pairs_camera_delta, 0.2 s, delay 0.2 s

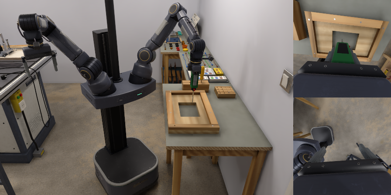R -490 -124 1067, 2 87 49, -83 29 -47, 110. L 289 -97 1375, 2 87 49, -2 49 -87, 42. Base. Camera 810, -2 -87 -49

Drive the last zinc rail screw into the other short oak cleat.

R: position x=+0 y=+0 z=+0 | L: position x=+87 y=-25 z=+42 rotation rx=+0.1 ry=+0.1 rz=-0.2 grip=-10 | base forward=+0 left=+0 turn_left=+0.0
